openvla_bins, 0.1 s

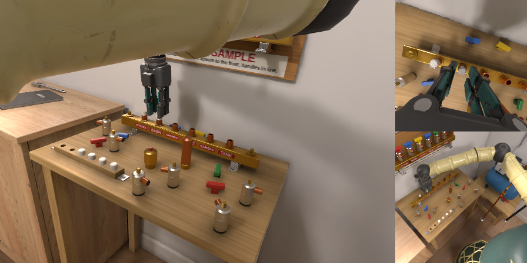R -130 -72 780, -3 86 50, 88 27 -40, 28. Camera 1131, 9 -91 -40

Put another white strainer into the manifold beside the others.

117 129 117 128 128 128 65
